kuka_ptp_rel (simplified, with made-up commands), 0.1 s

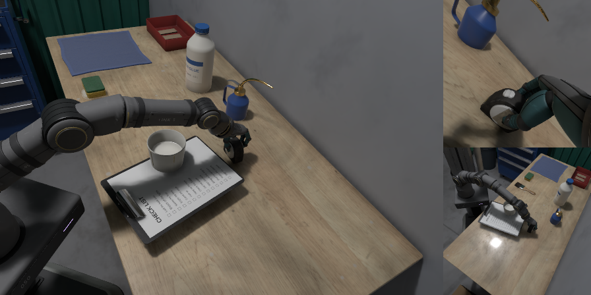R joints -45 55 -3 51 5 31 -3, 530 475 51, 7 7 -99, 71 70 10, 27, tips 13 17 104, 18 57 105, 4 57 105. Torso joints 516. Camera 608 -216 717, -12 70 -70, 96 27 11

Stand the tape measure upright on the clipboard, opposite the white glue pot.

PTP_REL {A1 0.02, A2 -0.77, A3 -0.02, A4 -0.34, A5 -0.06, A6 1.12, A7 0.05}
GRIP(12.3)
